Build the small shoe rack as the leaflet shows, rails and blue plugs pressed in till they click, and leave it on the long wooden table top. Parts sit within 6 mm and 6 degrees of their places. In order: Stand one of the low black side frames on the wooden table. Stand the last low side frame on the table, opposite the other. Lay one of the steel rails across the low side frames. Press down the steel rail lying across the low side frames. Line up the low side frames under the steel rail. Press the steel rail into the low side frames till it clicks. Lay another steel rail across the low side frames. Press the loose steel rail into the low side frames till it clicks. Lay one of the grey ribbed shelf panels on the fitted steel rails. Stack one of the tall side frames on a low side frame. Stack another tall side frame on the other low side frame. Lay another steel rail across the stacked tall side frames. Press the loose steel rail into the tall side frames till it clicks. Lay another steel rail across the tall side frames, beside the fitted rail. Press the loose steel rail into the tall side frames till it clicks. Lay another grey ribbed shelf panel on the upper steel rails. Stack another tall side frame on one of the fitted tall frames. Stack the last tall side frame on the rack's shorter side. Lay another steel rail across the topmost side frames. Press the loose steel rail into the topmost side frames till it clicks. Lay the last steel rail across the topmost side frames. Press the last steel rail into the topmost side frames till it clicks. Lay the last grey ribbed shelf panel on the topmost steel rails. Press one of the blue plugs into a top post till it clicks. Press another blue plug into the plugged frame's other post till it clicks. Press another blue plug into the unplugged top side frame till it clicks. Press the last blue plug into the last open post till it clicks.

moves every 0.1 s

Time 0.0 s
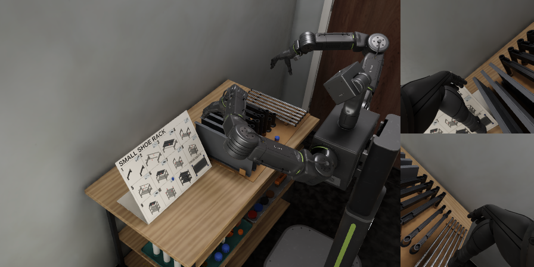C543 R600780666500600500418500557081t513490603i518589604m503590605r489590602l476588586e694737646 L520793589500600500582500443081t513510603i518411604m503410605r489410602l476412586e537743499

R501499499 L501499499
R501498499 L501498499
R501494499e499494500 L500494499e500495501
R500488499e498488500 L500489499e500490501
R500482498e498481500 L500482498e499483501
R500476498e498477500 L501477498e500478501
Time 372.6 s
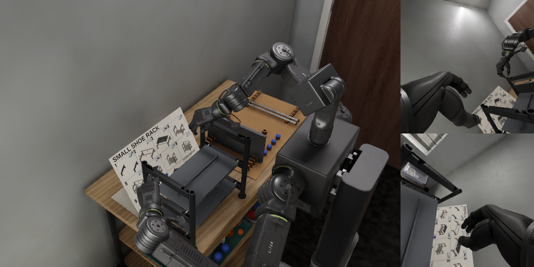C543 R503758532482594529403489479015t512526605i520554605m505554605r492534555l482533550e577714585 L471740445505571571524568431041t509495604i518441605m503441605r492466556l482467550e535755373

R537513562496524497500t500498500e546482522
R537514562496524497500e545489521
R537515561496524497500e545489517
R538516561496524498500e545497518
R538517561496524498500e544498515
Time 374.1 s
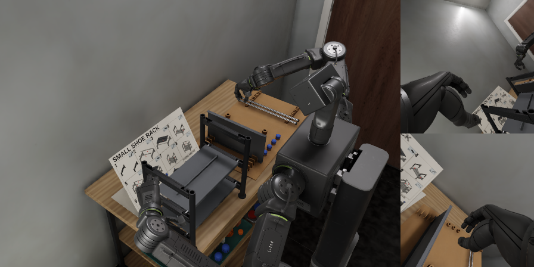C543 R550779608508599512434496575017t512525604i520554606m505554605r492534556l482533550e634724603 L471740445505571571524568431041t509495604i518441605m503441605r492466556l482467550e535755373

R538520561497524501500
R538521561497524502500
R539523560497524502500
R538524560497524502500
R538526559497524502500
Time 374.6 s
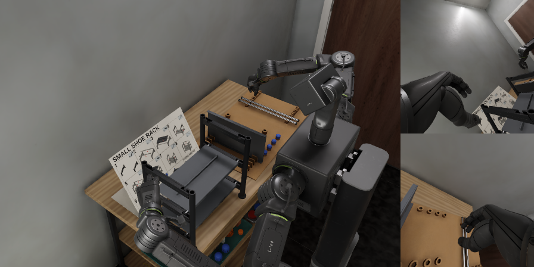C543 R565788633507600503463500593017t512525604i520554606m505554605r492534556l482533550e646733602 L471740445505571571524568431041t509495604i518441605m503441605r492466556l482467550e535755373

R537527559498524503500
R537529558499525503500
R537531557499524503500
R536534555499524503500
R535537553499524504500
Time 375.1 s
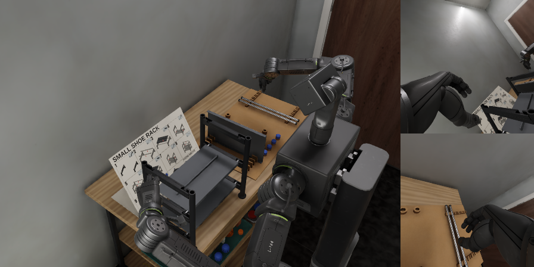C543 R580801657503600498498502600017t512525604i520554606m505554605r492534556l482533550e647738602 L471740445504571571524568431041t509495604i518441605m503441605r492466556l482467550e535755373

R533542551499524504500
R532546548500524504500
R529550544500524504500
R526554539501524504500e465526506
R522559532501524504500
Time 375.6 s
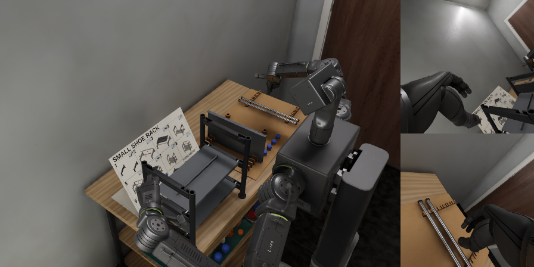C543 R591821676495600496532505595017t512525604i520554606m505554605r492534556l482533550e636743605 L471740445504571571524568431041t509495604i518441605m503441605r492466556l482467550e535755373

R519563525501523504500
R514559517501521503500
R509550510501517503500
R504532504501511502500
R502517501
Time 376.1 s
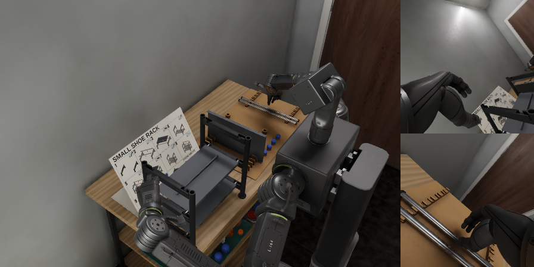C543 R595842682489599498555508583017t512525604i520554606m505554605r492534556l482533550e620760605 L471740446504571570524568430041t509495604i518441605m503441605r492466556l482467550e535755373

hold
R502501499
hold
hold
hold
hold
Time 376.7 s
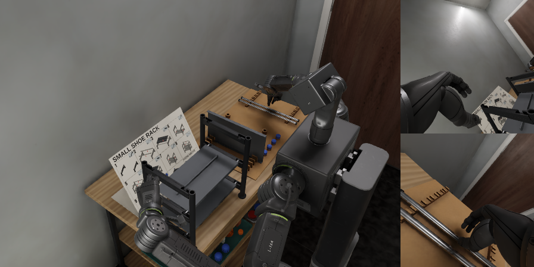C543 R596842682490599498555507583017t512525604i520554606m505554605r492534556l482533550e619761604 L471740445505571571524568431041t509495604i518441605m503441605r492466556l482467550e535755373

hold
R500499500 L501499498
hold
hold
R500500499 L500500499
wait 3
R501505499
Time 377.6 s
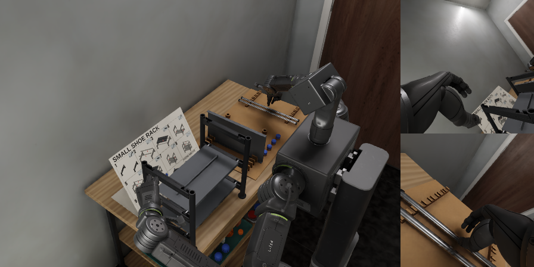C543 R595843682490599498555507583017t512525604i520554606m505554605r492534556l482533550e618761604 L471740445505571571524568431041t509495604i518441605m503441605r492466556l482467550e535755373

R501511498500500499500
R501515498
R501514499
R501512499
R501511499501500500500
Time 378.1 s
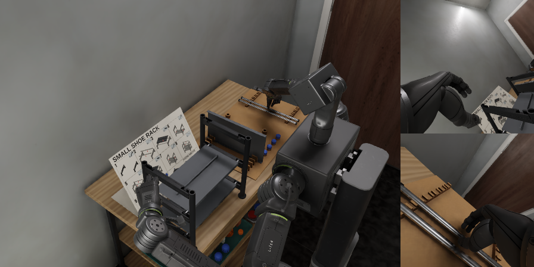C543 R595848682491600498555507583017t512525604i520554606m505554605r492534555l482533550e615766602 L471740445505571571524568431041t509495604i518441605m503441605r492466556l482467550e535755373

R500510499
R501508499
R501505499
hold
hold
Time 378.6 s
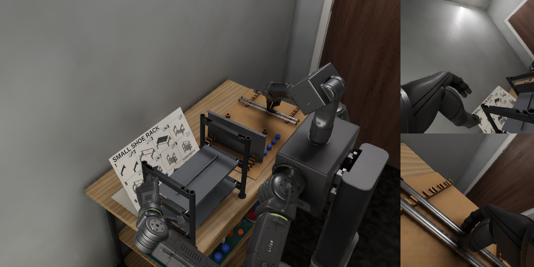C543 R596851682491600499555506583017t512525604i520554606m505554605r492534556l482533550e612770601 L471740445505571571524568431041t509495604i518441605m503441605r492466556l482467550e535755373

hold
Rt501506500i497496500m498496500
Rt501508500
hold
Rt500507500
Rt500510499i500498499m500498500
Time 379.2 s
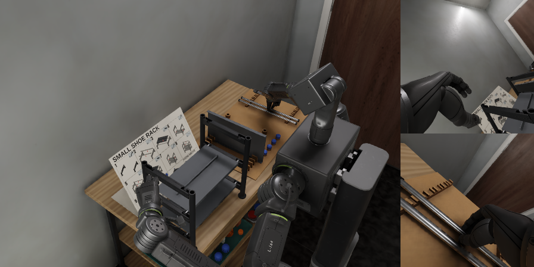C543 R595851682491600499555506583009t513529605i517551606m503551606r492534556l482533550e612770601 L471740445505571571524568431041t509495604i518441605m503441605r492466556l482467550e535755373

Rt501513497i501497498m500497499
Rt501515496i501495498
Rt501517494i501494498m500496498
Rt501516493i500493498m501495497
Rt500512494i499492498m501494497
hold
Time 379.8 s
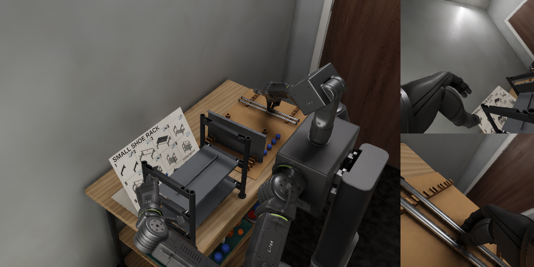C543 R595851682491600499555506583007t513531605i519551605m504551605r492534556l482533550e612770601 L471740445505571571524568431041t509495604i518441605m503441605r492466556l482467550e535755373

hold
hold
R501495500
R501490500
R501484500
